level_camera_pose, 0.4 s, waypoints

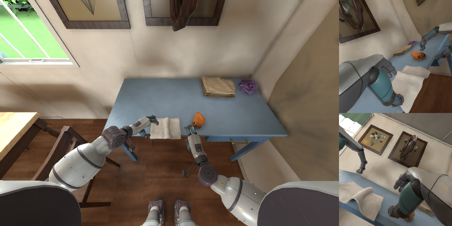R 112 651 333, -18 63 75, -4 -77 64, 59, tips 21 18 153, 30 97 155, 5 98 155. L -114 650 374, 33 91 25, -52 40 -75, 70, tips 21 -13 153, 30 -103 155, 6 -104 155. Base. Head 0 52. Camera 1543, 0 79 62, 100 0 0
R528663333482563575496423564059t500500500i500500500m500500500 L472663343533591525448540425070t500500500i500500500m500500500 B500500500 E500500

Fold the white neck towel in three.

R520671332481557580498419558059 L468668337532577555480562424065t500498500i500503500m500504500 E501500
